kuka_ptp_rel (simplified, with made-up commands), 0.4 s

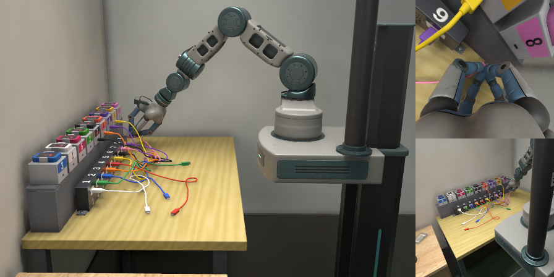R joints 97 -81 46 96 -3 -5 75, 616 -310 63, 67 -14 -73, -5 -99 14, 8, tips 0 -17 158, 8 0 157, 0 10 158, -9 0 157. Torso joints 594. Base. Camera 267 1257 479, 5 -96 -27, -100 -5 0

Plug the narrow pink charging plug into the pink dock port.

PTP_REL {A1 0.62, A2 1.03, A3 -3.50, A4 0.44, A5 -2.95, A6 3.07, A7 -1.52}
GRIP(0.0)
